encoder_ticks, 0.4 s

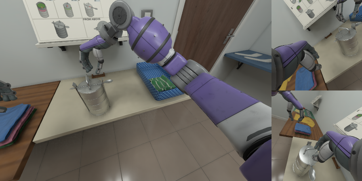R joints 108 21 -48 86 84 -79 -4, 565 34 1051, -5 22 -97, 46 87 17, 24, tips 15 27 124, 21 66 125, 4 67 125, -13 68 122. L joints 77 67 -14 132 67 -93 40, 468 274 1041, 14 -1 -99, -99 9 -14, 24, tips 15 -27 125, 21 -66 125, 4 -66 125, -12 -67 121. Torso joints 355. Base. Head -19 42. Camera 187 -27 1241, 70 -24 -67, -32 -95 0
3272,2288,1506,3022,3005,1151,2006,24,15,27,124,21,66,125,4,67,125,-13,68,122,2921,2815,1892,3546,2810,991,2502,24,15,-27,125,21,-66,125,4,-66,125,-12,-67,121,355,0,0,2048,1833,2527

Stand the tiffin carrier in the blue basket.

3303,2212,1500,2908,3066,1104,1781,26,15,26,124,21,67,125,4,68,125,-13,68,122,2920,2816,1892,3546,2810,992,2502,24,15,-27,125,21,-66,125,4,-66,125,-12,-67,121,355,0,0,2048,1833,2527
